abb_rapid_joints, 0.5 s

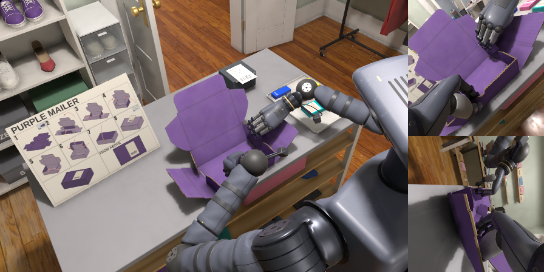R joints 39 32 -38 82 97 -64 -106, 588 -97 58, 50 39 -77, -41 89 19, 28, tips 15 25 124, 21 68 126, 4 69 125, -13 69 122, -28 71 110. L joints 37 28 -59 122 16 -93 58, 459 60 48, 1 0 -100, -99 14 -1, 0, tips 15 -39 124, 21 -52 126, 4 -50 125, -13 -46 121, -27 -49 109. Torso joints 737. Base. Camera -120 448 988, 62 -29 -73, -50 -86 -8
T_ROB_R: MoveAbsJ [39.2,32.1,-38.4,81.8,96.9,-63.7,-106.2], vmax, fine, tool0;
T_ROB_R: g_MoveTo 28.4;
T_ROB_R: Set_thumb [14.9,25.0,124.2];
T_ROB_R: Set_index [20.6,68.0,125.5];
T_ROB_R: Set_middle [4.1,68.9,125.3];
T_ROB_R: Set_ring [-12.6,69.5,121.6];
T_ROB_R: Set_little [-27.6,71.1,109.6];
T_ROB_L: MoveAbsJ [36.6,28.2,-59.3,122.1,15.5,-92.7,57.9], vmax, fine, tool0;
T_ROB_L: g_MoveTo 0.0;
T_ROB_L: Set_thumb [15.1,-38.8,123.7];
T_ROB_L: Set_index [21.1,-51.6,125.8];
T_ROB_L: Set_middle [4.3,-49.8,124.9];
T_ROB_L: Set_ring [-12.8,-46.4,120.6];
T_ROB_L: Set_little [-27.4,-48.7,108.9];
Set_torso [736.6];
Set_base [0.0,0.0,0.0];

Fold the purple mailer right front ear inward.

T_ROB_R: MoveAbsJ [39.5,31.7,-38.6,81.2,96.7,-63.6,-106.3], vmax, fine, tool0;
T_ROB_R: g_MoveTo 19.2;
T_ROB_R: Set_thumb [14.9,29.0,124.3];
T_ROB_R: Set_index [20.6,62.1,125.6];
T_ROB_R: Set_middle [4.1,64.4,125.3];
T_ROB_R: Set_ring [-12.6,65.0,121.6];
T_ROB_R: Set_little [-27.7,65.7,109.6];
T_ROB_L: MoveAbsJ [36.3,28.3,-59.5,121.4,15.6,-92.0,57.7], vmax, fine, tool0;
T_ROB_L: Set_thumb [17.0,-68.9,108.7];
T_ROB_L: Set_index [18.2,-25.3,111.3];
T_ROB_L: Set_middle [4.5,-45.8,123.0];
T_ROB_L: Set_ring [-12.3,-44.4,120.3];
T_ROB_L: Set_little [-27.8,-48.9,109.7];
